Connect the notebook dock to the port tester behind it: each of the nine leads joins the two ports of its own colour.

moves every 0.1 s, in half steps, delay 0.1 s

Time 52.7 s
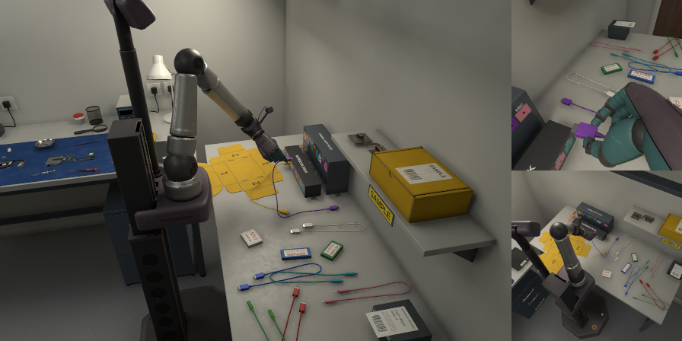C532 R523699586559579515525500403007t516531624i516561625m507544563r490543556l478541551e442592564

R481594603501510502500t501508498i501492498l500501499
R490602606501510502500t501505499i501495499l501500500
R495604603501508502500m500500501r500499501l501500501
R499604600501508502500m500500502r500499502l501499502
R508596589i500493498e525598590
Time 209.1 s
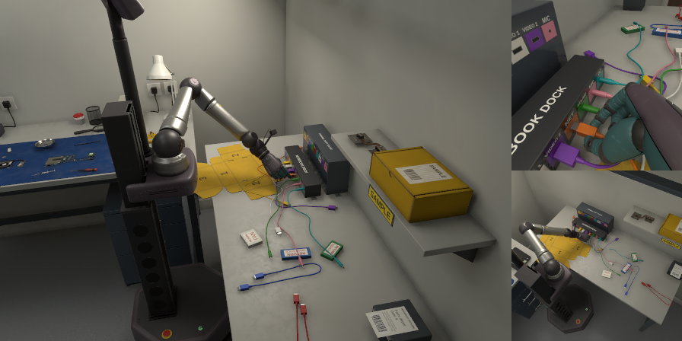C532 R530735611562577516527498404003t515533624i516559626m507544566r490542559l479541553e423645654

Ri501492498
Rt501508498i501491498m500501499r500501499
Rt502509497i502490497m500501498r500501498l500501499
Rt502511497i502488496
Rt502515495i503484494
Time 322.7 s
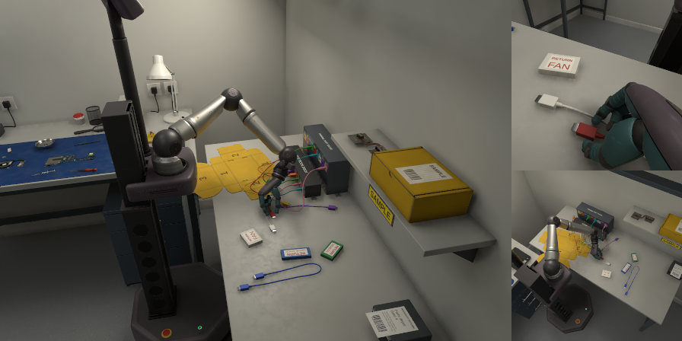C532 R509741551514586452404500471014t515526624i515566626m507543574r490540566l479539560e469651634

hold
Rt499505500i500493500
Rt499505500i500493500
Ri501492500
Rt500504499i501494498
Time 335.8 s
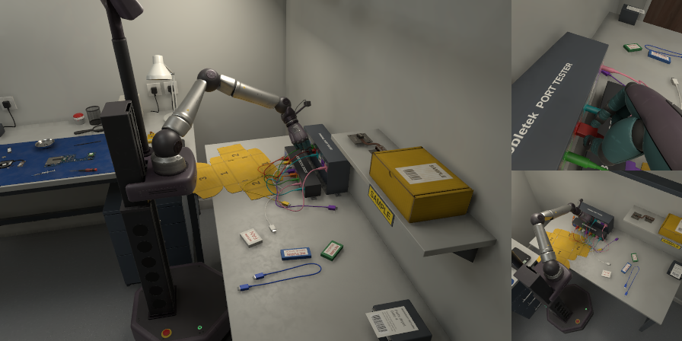C532 R555712625544590505514499401004t516533624i516558626m506545563r489543556l478541551e446632642

R506504498
hold
hold
hold
R504502499
R501502497
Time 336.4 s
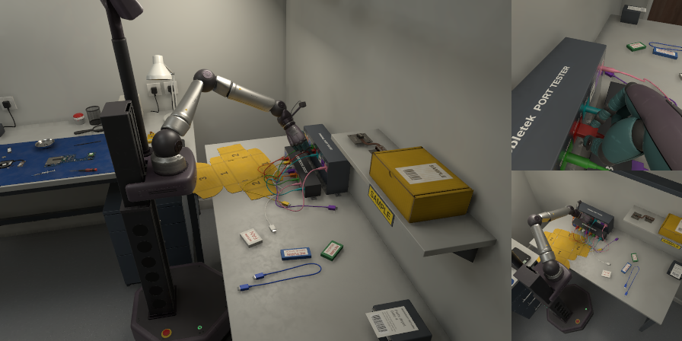C532 R555712625552585506514499401004t516533624i516558626m506545563r489543556l478541551e442634645

R495502496
R492502496t506527489i505473488
Rt502510497i502491497
Rt499499500i500501500
Rt499497500i499503500
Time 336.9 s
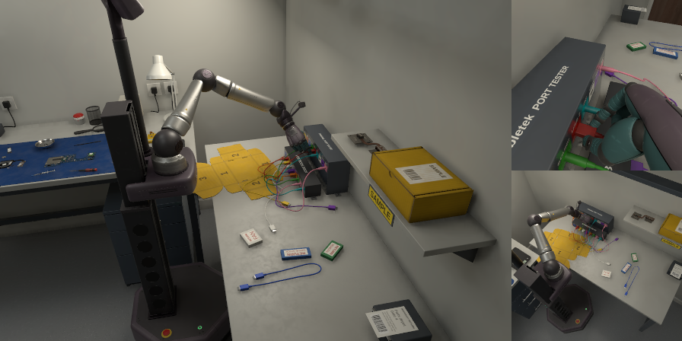C532 R555712625552585507514499401005t517532624i516559626m506545563r489543556l478541551e441633645

Rt499495500i498505500
Rt499495500i499507499m500499505r500498503l501499504
Rt499497500i500504499m500499504r500499503l501499503
Rt499501500m500499508r500498506l501498506
Rr500500504l500499503
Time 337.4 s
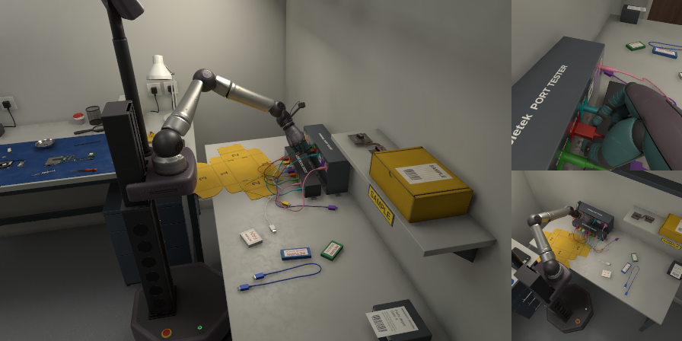C532 R554712625552585506514499401013t516526624i515566625m506544567r490542559l478540554e441633645

R496490498i500499500m500501504r500500504l500500503
R493482497m500500502r500500502l501500502
R485470496m500500502r500500502l501499502
R474460494501498502500m500500502l501500502
R456454489501496504500m500500502r500500501
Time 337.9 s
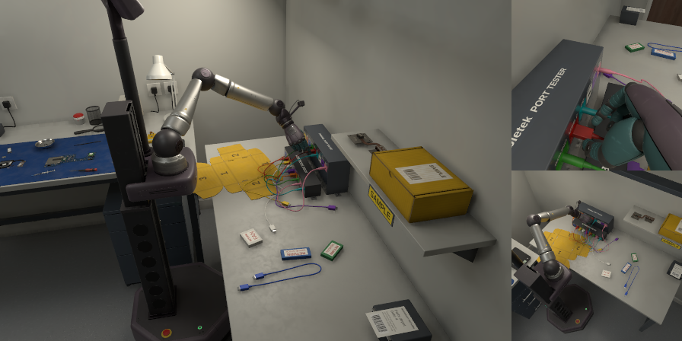C532 R553710625552585506514499401011t515528624i516565625m506543573r490541564l479539558e440632645

R442456486501494504500r500499501l500500501
R441466485501494504500
R450476488r500499501
R468486493
hold
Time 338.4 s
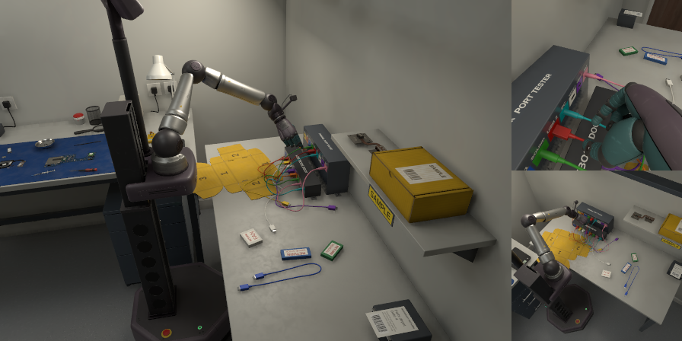C532 R543703623550586508517500402011t515528624i516565625m506543574r490540566l478539560e431623643

R493496497501500502500
hold
R498498497
hold
B500499500
B501491500
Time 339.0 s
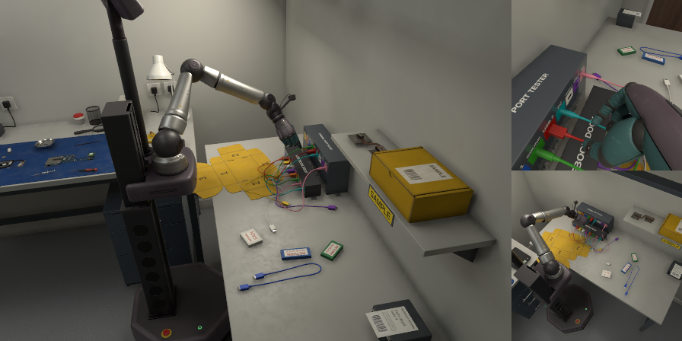C532 R542702623549587509517500402011t515528624i516565625m506543574r490540566l478539560e430621642

B502477500
B503460500
B503448500
B504441500
B504442500
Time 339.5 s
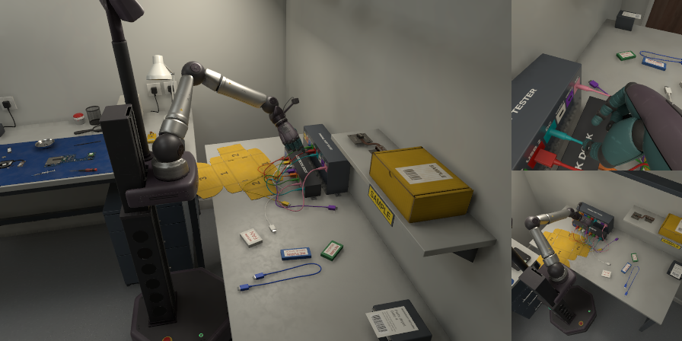C532 R546702609549587509517500401011t515528624i516565625m506543574r490540566l478539560e433621628

B504449500
B503462500
B501478501
hold
hold
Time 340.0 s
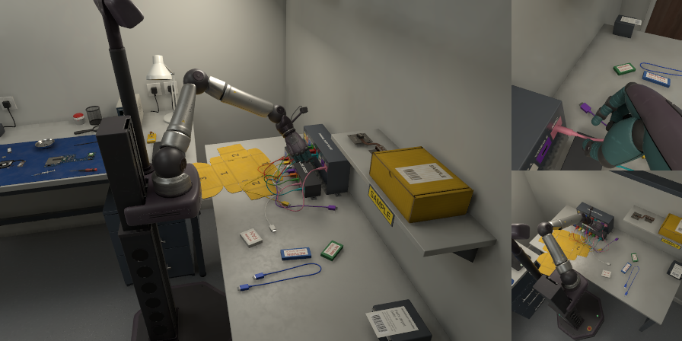C532 R551702586549587509518501402011t515528624i516565625m506543574r490540566l478539560e438621606

hold
hold
R500498493500500500500
hold
hold
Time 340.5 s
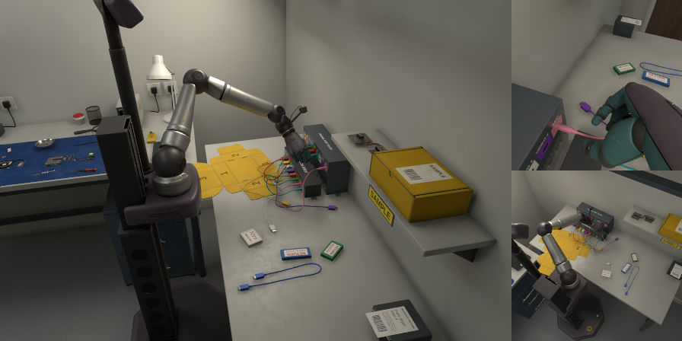C532 R551702587549587509518500402011t515528624i516565625m506543574r490540566l478539560e438621606

hold
R496498491500496500500
R493498483500490500500
R486498469500482500500
R479498456500472500500i500501500
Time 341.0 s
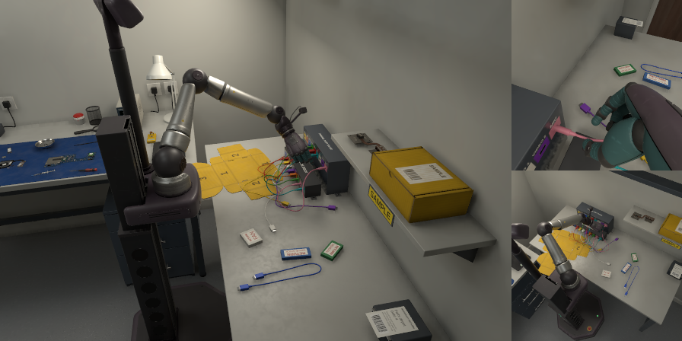C532 R551702586549587510520500402011t515528624i516565625m506543574r490540566l478539560e438621606

R475498442500462500500
R470498431500454500500t500499500
R468498425502450499500
R466498422502448499500
R466498422502448499500
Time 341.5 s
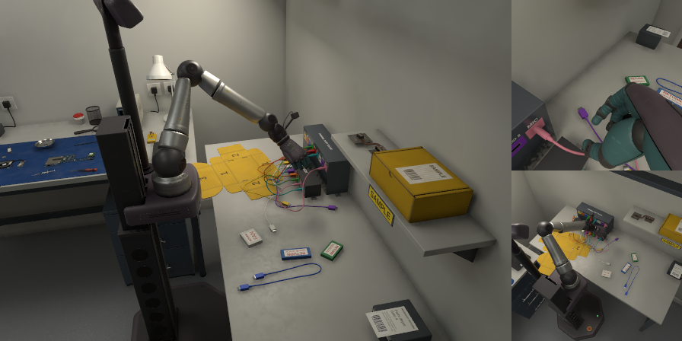C532 R546702575544587523546500411012t515527625i516566625m506543574r490540566l478539560e436610598

R466500422500448500500i499501500
R467498423500448500500
R467498423500448500500t500499500
R468498425500448500500
R468496425502450499500i500501500e527454353
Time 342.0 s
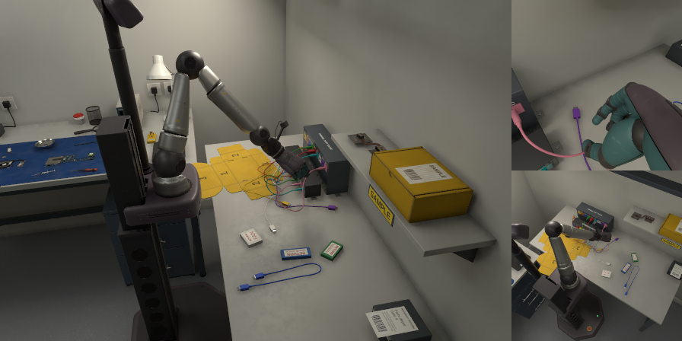C532 R539703560533587537574500432013t515527624i515566625m507543574r490540566l478539560e440596576

R469496427502450499500e523468368
R469496427502448499500
R469500427502448499500
R468506425500448500500
R468512425501448502500
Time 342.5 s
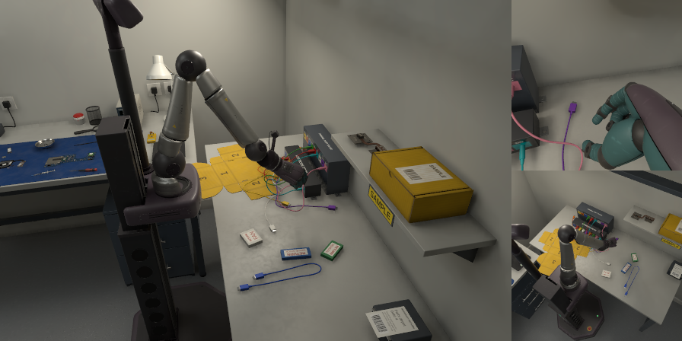C532 R533702547520586546592499461014t515527624i515567625m507543574r490540566l478539560e446590551

R471518426501448502500
R472518424503448501500
R473520426503448501500
R472518427503446501500
R472518427503446501500
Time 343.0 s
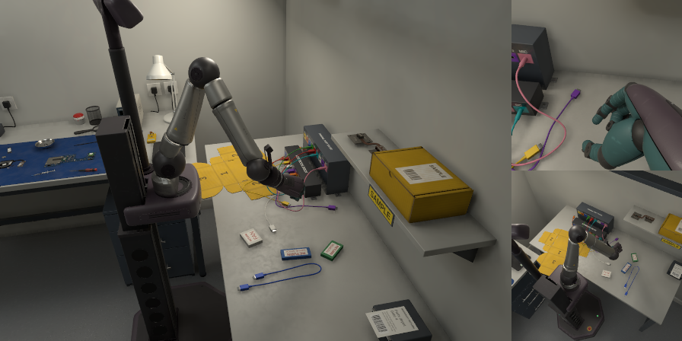C532 R528705533502586551600500496014t515527624i515567625m507543574r490540566l478539560e457594542

R472518427503448501500
R472518427503448501500
R473518429503448501500
R474518430501448502500
R474518430501448502500
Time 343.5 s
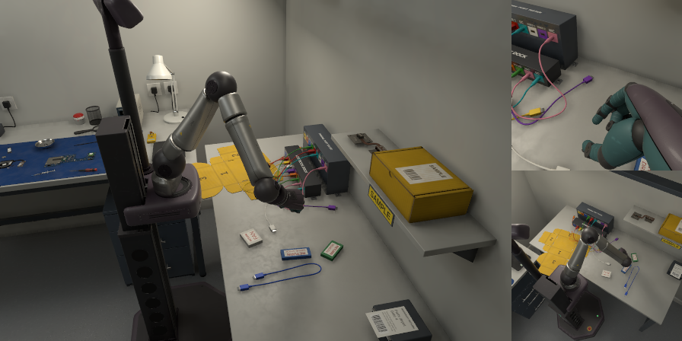C532 R522709519484585550595500531014t515527624i515567625m507543574r490540566l478539560e470602532

R474518430501448502500
R475518432503448501500
R476518434503448501500
R477520438503448501500
R479522441501448502500
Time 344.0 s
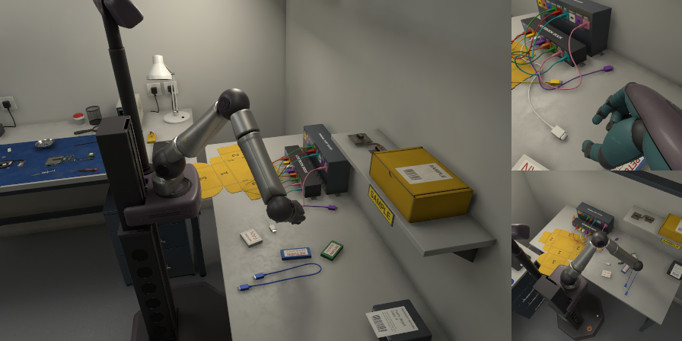C532 R517713505467585542578500562014t515527624i515567625m507543574r490540566l478539560e480612522

R481526448501448502500
R482528449501448502500
R484530453501448502500
R483530451501448502500
R484528453500448500500
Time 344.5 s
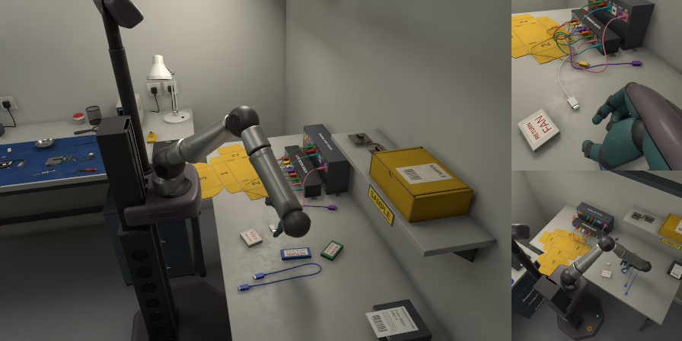C532 R513718494454584528552500585014t515527624i515567625m507543574r490540566l478539560e487623514

R483528454500448500500
R483528454500448500500
R483528454499448503500
R483530454499448503500
R483530454499448503500
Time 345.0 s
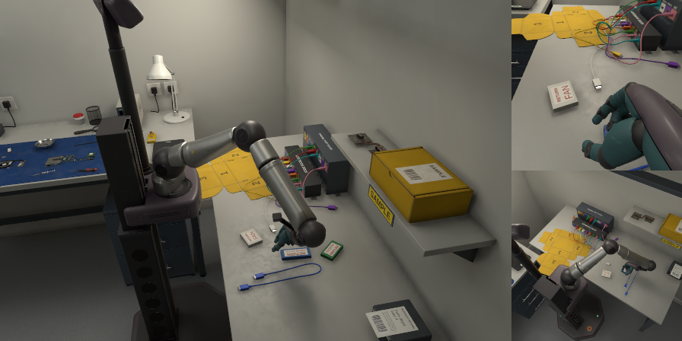C532 R510724484446584511519500598014t515527624i515567625m507543574r490540566l478539560e492634510

R480530453501448502500
R481528455501448502500
R482526456498452501500
R484522462498456501500
R487516470498466501500
